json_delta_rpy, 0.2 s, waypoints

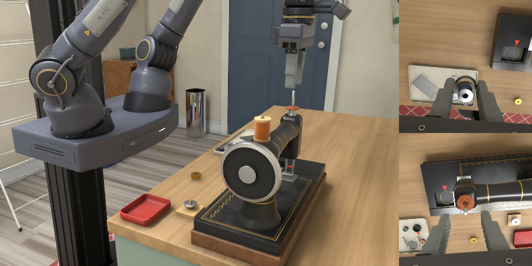R 610 -8 290, -1 0 -100, 0 -100 0, 40. L 562 212 301, 0 0 -100, 0 -100 0, 29. Base. Camera 814 -787 434, -47 82 -32, 87 49 -1

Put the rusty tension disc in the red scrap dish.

{"right": {"position": {"x": 1.7, "y": 0.2, "z": -6.4}, "rotation": {"roll": 0.1, "pitch": -0.4, "yaw": 0.0}}, "left": {"position": {"x": 0.0, "y": -0.1, "z": 0.3}, "grip": 0.17}, "base": {"forward": 0.1, "left": 0.0, "turn_left": 0.0}}
